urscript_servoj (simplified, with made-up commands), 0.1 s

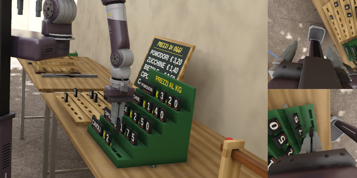R joints 107 24 64 75 2 17 -154, -38 -509 140, 1 0 -100, -70 71 -1, 9. L joints -9 -3 3 128 0 52 9, 316 146 455, 0 0 -100, 0 -100 0, 94. Torso joints 876. Base. Camera -1201 -1001 545, 91 34 -22, 37 -92 9
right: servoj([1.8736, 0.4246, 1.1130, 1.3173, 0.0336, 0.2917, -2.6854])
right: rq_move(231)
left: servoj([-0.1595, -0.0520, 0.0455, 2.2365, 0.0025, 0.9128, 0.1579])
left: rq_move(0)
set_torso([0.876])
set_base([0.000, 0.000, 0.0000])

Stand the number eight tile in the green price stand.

right: servoj([1.8839, 0.5833, 1.1169, 1.2070, 0.0203, 0.2287, -2.6829])
right: rq_move(255)
left: servoj([-0.1597, -0.0520, 0.0459, 2.2371, 0.0005, 0.9114, 0.1594])
